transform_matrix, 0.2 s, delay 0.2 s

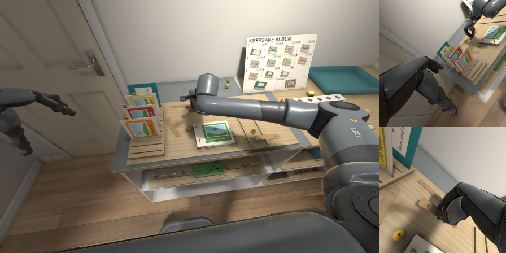R 620 -105 85, 0 -1 -100, 100 7 0, 7, tips 16 34 124, 24 56 125, 6 59 125, -13 42 57. L 372 294 307, 0 0 -100, -94 34 0, 96, tips 17 13 122, 29 -106 123, 6 -107 125, -18 -107 121. Base. Head -8 52. Camera 125 -11 573, 61 -9 -79, -14 -99 0
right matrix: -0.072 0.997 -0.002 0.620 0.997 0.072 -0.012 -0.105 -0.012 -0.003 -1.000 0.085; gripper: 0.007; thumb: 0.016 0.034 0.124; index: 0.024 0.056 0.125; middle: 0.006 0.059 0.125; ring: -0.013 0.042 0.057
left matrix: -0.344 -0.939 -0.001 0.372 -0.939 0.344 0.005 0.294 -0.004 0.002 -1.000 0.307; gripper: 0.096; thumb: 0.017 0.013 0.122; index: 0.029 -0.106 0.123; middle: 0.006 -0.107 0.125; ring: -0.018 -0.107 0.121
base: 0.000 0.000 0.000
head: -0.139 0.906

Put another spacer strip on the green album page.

right matrix: -0.550 0.835 -0.009 0.581 0.835 0.550 -0.008 -0.116 -0.001 -0.012 -1.000 0.104; gripper: 0.000; thumb: 0.018 0.046 0.120; index: 0.024 0.051 0.123; middle: 0.006 0.055 0.122; ring: -0.013 0.041 0.057
left matrix: -0.344 -0.939 0.000 0.372 -0.939 0.344 0.006 0.294 -0.005 0.002 -1.000 0.307
